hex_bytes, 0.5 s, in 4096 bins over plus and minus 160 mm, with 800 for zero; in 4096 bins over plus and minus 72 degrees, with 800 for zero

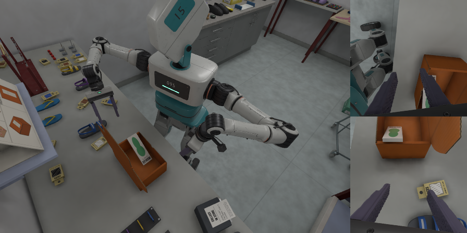R -319 768 627, 25 88 -40, -85 0 -53, 82. L 94 713 414, -27 95 17, -54 -1 -84, 50. Base. Camera 1730, 5 76 65, 100 -6 0

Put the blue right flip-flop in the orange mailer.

3BDBE36496D8804A1E56A8008008008008008009CC800800800
